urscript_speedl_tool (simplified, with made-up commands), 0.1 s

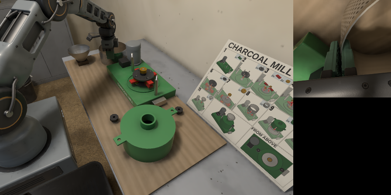R -192 446 822, 0 100 0, -2 0 100, 5. Base. Camera 521, 0 67 74, 100 -1 0

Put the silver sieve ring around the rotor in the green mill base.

speedl(in_tool([-0.008, -0.010, -0.070, 0.05, 0.00, 0.10]), a=5)
rq_move(255)
set_base([0.000, 0.000, 0.00])
